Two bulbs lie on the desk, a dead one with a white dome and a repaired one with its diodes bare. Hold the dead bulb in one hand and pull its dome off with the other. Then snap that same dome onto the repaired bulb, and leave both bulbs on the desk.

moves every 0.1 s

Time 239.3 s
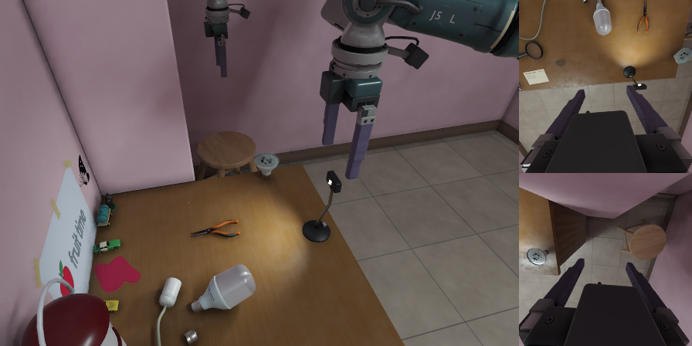C539 R469611505500600500475500597080e519550530 L530584356500600500475500597080e584532347

R500500500500500500466
R500499498499499501500 L498501500499500502500
R500496495498497502500 L494503499499499504500
R500492490496493505500 L488507498498499508500
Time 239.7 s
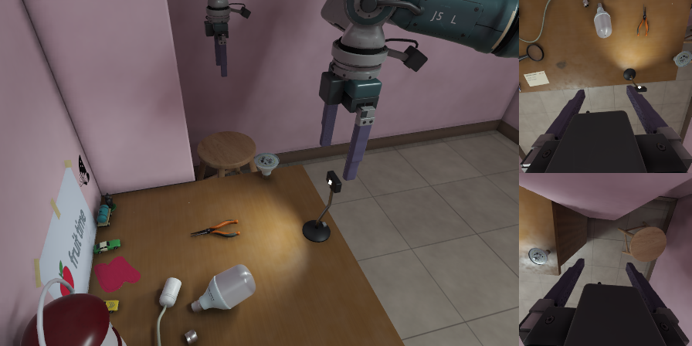C539 R469610504499600499474501596080e519550530 L529585356497600499475500597080e585532347

R499488485494489507500 L481511496496498513500
R500485481493485509500 L476513496494497517500
R499483479492484510500 L473514495494497519500
R500483478491484510500 L473514495494497520500
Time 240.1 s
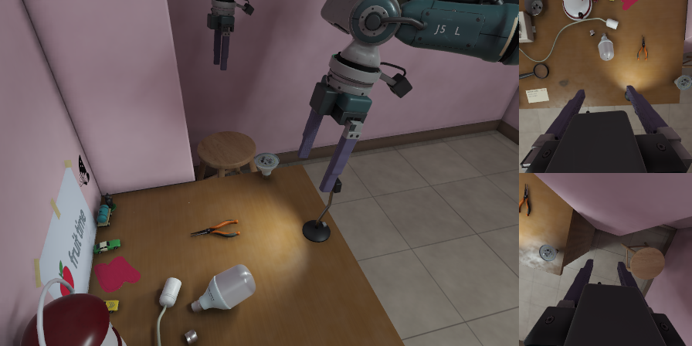C539 R468604496487598487453505588046e522549535 L519591354474596491471501596080e588532347

R499483478491484510500 L474513495494497520500
R500482478491484510500 L473513495494497520500
R500482478491484510500 L473512495494498520500
R500482478491484510500 L474512495494498519500
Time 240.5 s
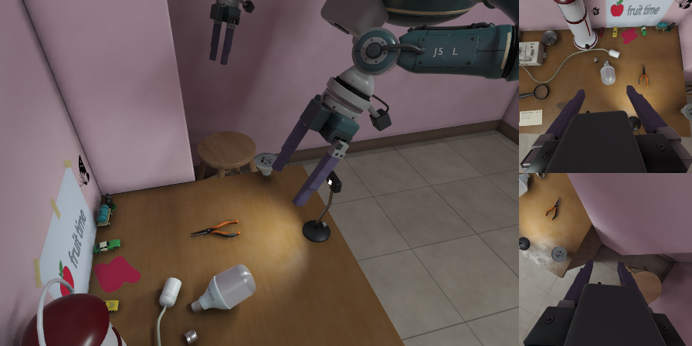C539 R468597487477593471434507575046e524549539 L508596352449584482467500594080e591534347

R500482478491484511500 L474512495494497519500
R501482478491484511500 L474512495494497519500
R501483479492485510500 L476511496494497519500
R501486483493488508500 L480509497495498516500
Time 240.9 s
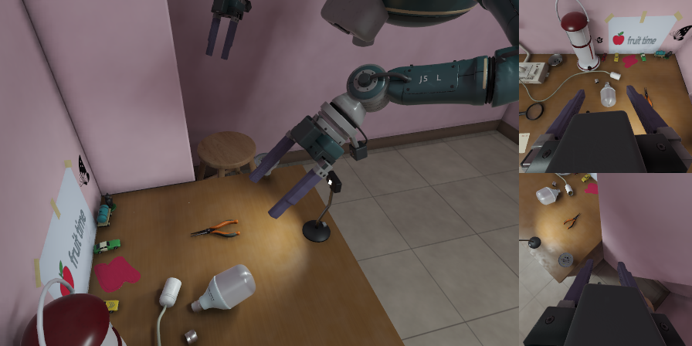C539 R468589479472585456419504558046e526549541 L498601351431567474464498593080e589541349

R500490488495491505500 L486506498497498511500
R500494493497495503500 L492503498498499506500
hold
hold
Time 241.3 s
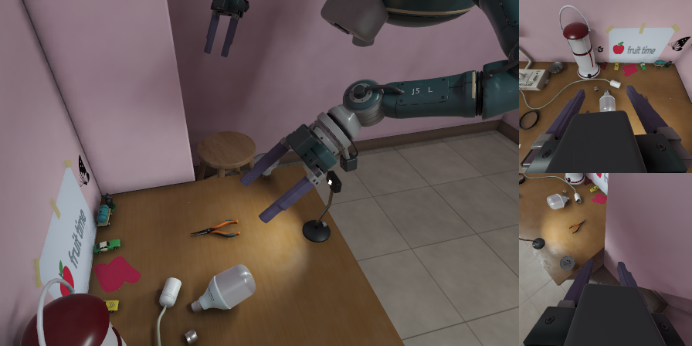C539 R468587476472582451415503553046e527549541 L495602350426561472463498593080e589545350

hold
R500502500 L500501500
R501507500e500505501 L500506500e499505499
R501513500e500512501 L500513500e500512499
R500519500e500519500 L500519499e500519499
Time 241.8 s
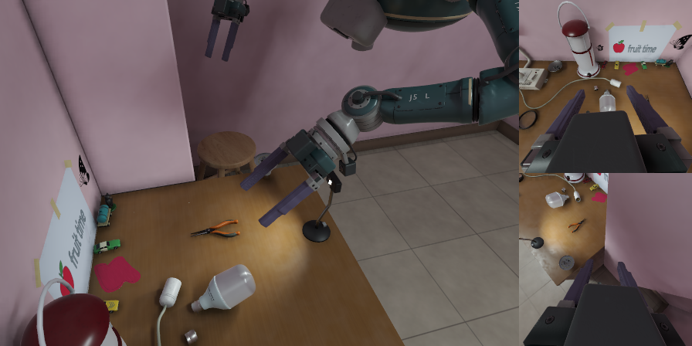C539 R469591476472582451415503553046e527551542 L495605350426561472463498593080e588547350

R500524500e500523499 L500524500e500523500
R500529500e501525499 L500529500e499526501
R500527500e501524500 L501528500e500525501
R500523500e500522500 L501524500e500523500
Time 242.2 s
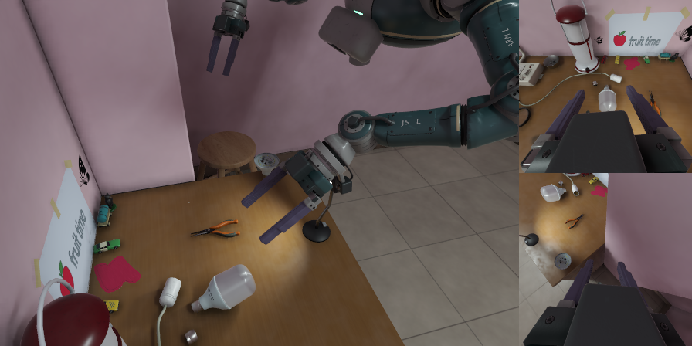C539 R469602476472582451415503553046e527560541 L495616350426561472463498593080e588557350

R500522500e500523500 L500521500e500522500
R500522500e500522500 L499521500e500522500
R500521500e500522500 L500521500e500522500
R500521500e499521500 L500521500e500522500
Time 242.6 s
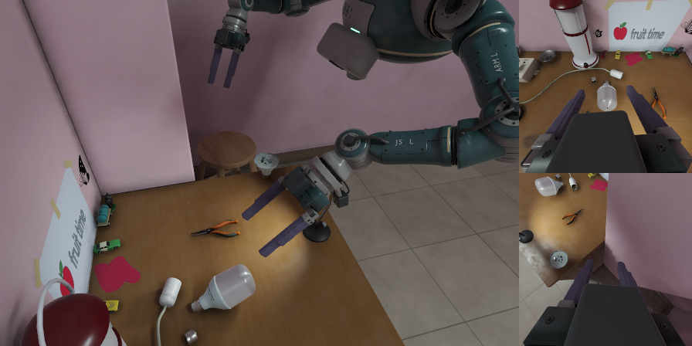C539 R469611476472582451415503553046e527569541 L495625350426561472463498593080e588566350

R500522500e500522500 L500523500e500522500
R500523500e500523500 L500523499e500522500
R500523500e500523500 L500523500e500523500
R500522500e499523500 L500522500e500523500
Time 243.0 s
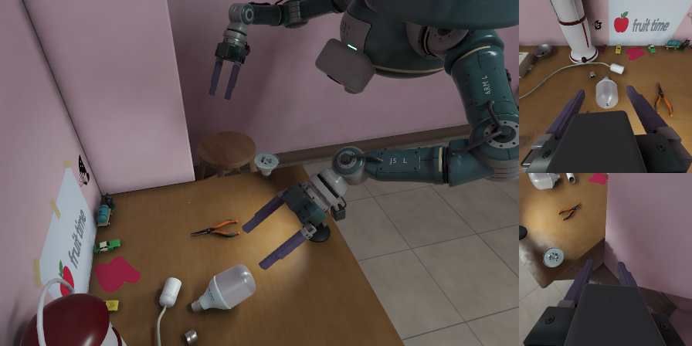C539 R469620476472582451415503553046e527578542 L495634350426561472463498593080e588575350

R500522500e499523500 L500522500e500523500
R500522500e499523500 L500521500e500522500
R500519500e499522500 L500519500e501521499
R500513500e499517500 L500514500e501516499
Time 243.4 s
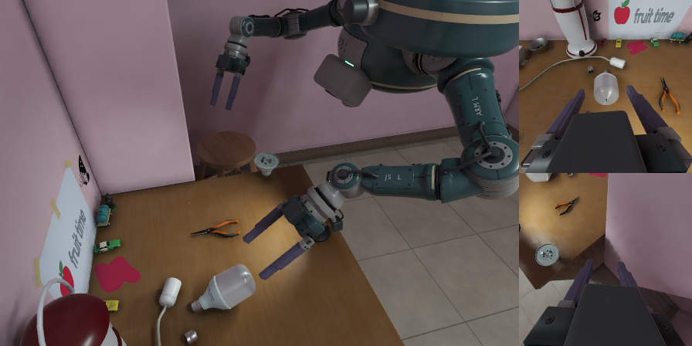C539 R469628476472582451415503553046e527588542 L495642350426561472463498593080e588584350

R500507500e499509500
Re500503500
R500501500
hold
hold
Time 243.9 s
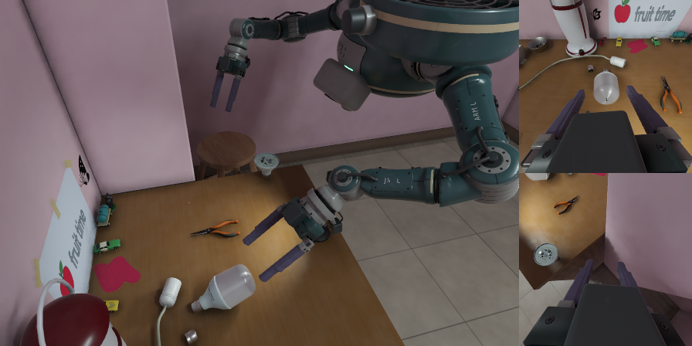C539 R469629476472582451415503553046e527590542 L495643350426561472463498593080e589586350

L499507500
L498514499500500501500
L495523498
L491527497
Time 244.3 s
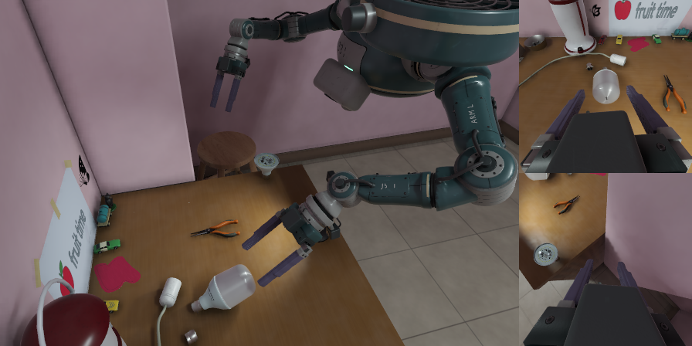C539 R469629476472582451415503553046e527590542 L494648350425560472463498593080e587589351

L486527495
L483522494
L481518493
L481517493
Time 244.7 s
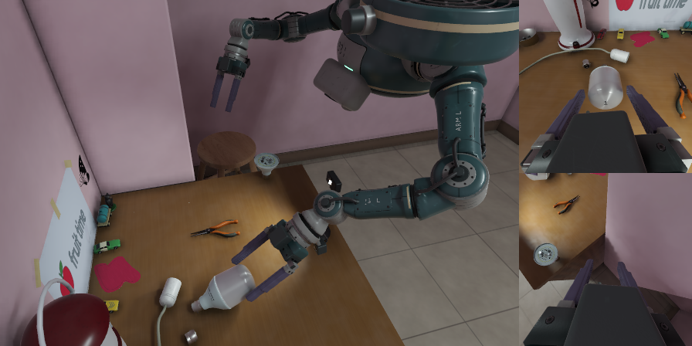C539 R469629476472582451415503553046e527590542 L488658347425560472463498593080e581596356

L483514494
L487510495500500500460
L493506496500500500460
L497503498500500500460
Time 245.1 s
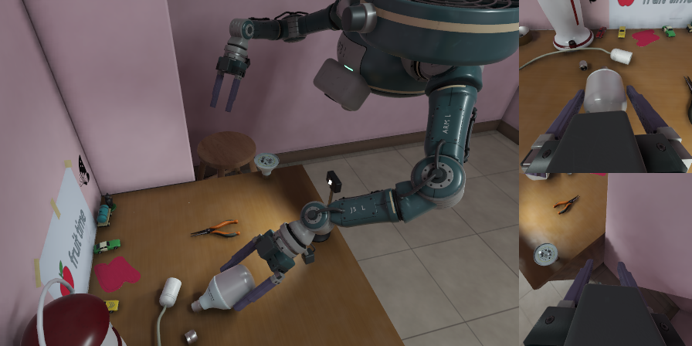C539 R469629476472582451415503553046e527590542 L482662345425560472463497593080e576600359

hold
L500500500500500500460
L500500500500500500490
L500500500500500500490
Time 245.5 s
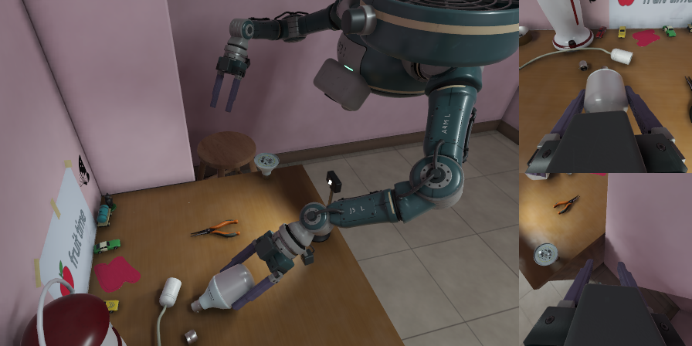C539 R469629476472582451415503553046e527590542 L482662345425560472463497593071e576600359

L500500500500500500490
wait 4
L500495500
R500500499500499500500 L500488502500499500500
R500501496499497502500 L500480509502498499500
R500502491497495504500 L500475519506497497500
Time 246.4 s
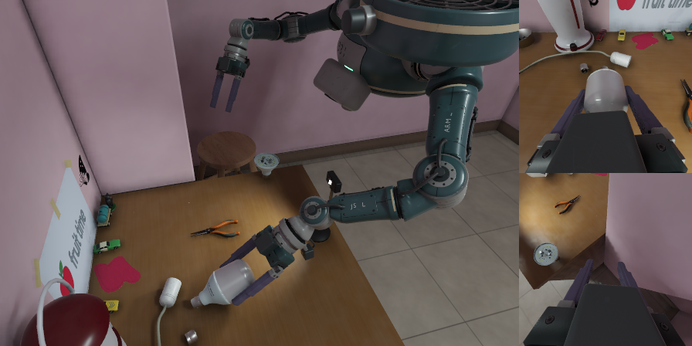C539 R469629476472582450414502552046e527590541 L482658346426561472462497592071e576598357

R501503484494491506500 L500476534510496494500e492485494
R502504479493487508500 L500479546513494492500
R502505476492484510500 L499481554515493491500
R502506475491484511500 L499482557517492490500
